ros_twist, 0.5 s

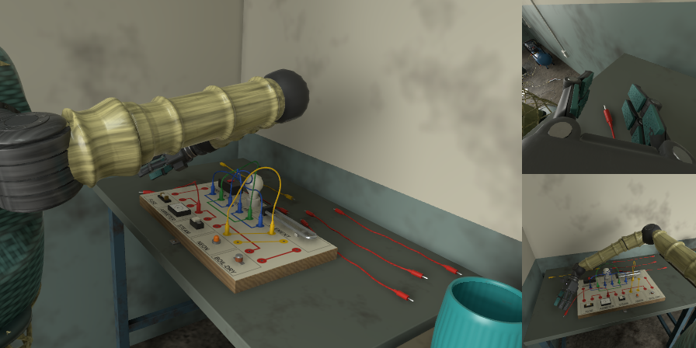R 728 125 77, -34 79 -51, 90 11 -42, 61. Base. Camera -364 -817 566, 85 42 -33, 46 -89 5

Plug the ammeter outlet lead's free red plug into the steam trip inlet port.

twist: {linear: {x: -0.004, y: -0.011, z: -0.018}, angular: {x: 0.07, y: -0.24, z: 0.29}}
gripper: {position: 0.045}
cmd_vel: {linear: {x: 0.000, y: 0.000}, angular: {z: 0.000}}
